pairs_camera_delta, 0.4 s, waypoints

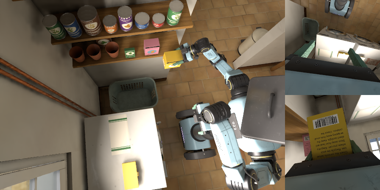R 211 -249 1139, -81 28 51, 16 95 -27, 78. L 268 121 806, -1 27 96, 15 95 -27, 110. Camera 1355, 1 -27 -96

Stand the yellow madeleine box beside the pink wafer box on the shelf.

R: position x=+3 y=-7 z=-2 rotation rx=+0.0 ry=+0.0 rz=+0.2 grip=-9 | L: position x=+0 y=+0 z=+0
